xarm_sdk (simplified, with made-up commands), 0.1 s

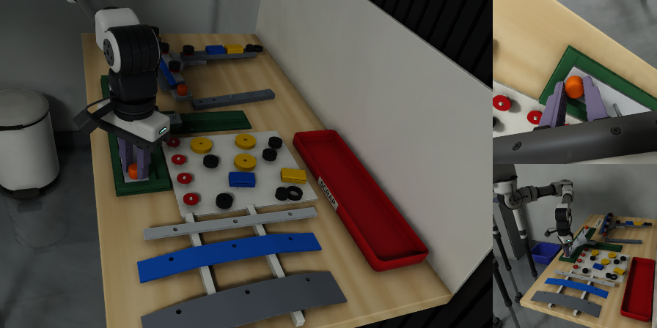R 559 -22 30, 0 -1 -100, -71 70 -1, 23. Base. Camera 512 -601 536, 31 71 -64, 95 -29 15
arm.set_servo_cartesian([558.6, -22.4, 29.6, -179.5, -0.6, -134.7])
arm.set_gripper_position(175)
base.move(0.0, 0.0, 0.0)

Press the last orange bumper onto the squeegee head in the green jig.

arm.set_servo_cartesian([557.6, -22.6, 30.6, -179.6, -0.7, -134.7])
arm.set_gripper_position(97)
base.move(-0.2, 0.1, 0.0)
